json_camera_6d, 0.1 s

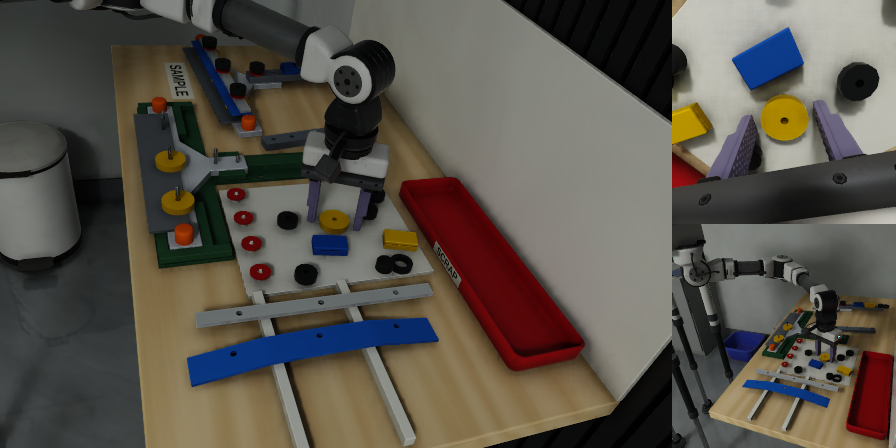R -1 -11 833, -14 77 63, -98 -18 0, 56. Base. Camera 536, 15 -76 -64
{"arm": {"position": [-0.001, -0.011, 0.833], "rotation": [-0.112, 0.615, -0.780, -0.983, -0.181, -0.002], "gripper": 0.056}, "base": [0.000, 0.000, 0.000]}

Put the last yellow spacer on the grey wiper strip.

{"arm": {"position": [-0.002, -0.010, 0.833], "rotation": [-0.112, 0.616, -0.780, -0.983, -0.181, -0.002], "gripper": 0.056}, "base": [0.000, 0.000, 0.000]}
